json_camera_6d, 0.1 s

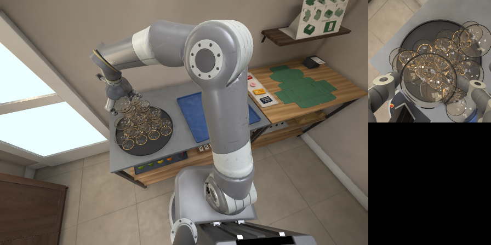R -320 -95 695, -22 43 88, 50 -72 48, 89, tips 0 -59 176, 30 100 173, 0 53 178, -30 102 174. Camera 858, 0 -55 -84
{"arm": {"position": [-0.320, -0.095, 0.695], "rotation": [-0.840, -0.539, 0.059, 0.497, -0.724, 0.479], "gripper": 0.089, "thumb": [0.000, -0.059, 0.176], "index": [0.030, 0.100, 0.173], "middle": [0.000, 0.053, 0.178], "ring": [-0.030, 0.102, 0.174]}}

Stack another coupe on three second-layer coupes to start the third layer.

{"arm": {"position": [-0.320, -0.096, 0.694], "rotation": [-0.841, -0.538, 0.059, 0.497, -0.724, 0.478], "gripper": 0.098, "thumb": [0.000, -0.063, 0.176], "index": [0.030, 0.112, 0.166], "middle": [0.000, 0.059, 0.178], "ring": [-0.030, 0.112, 0.167]}}
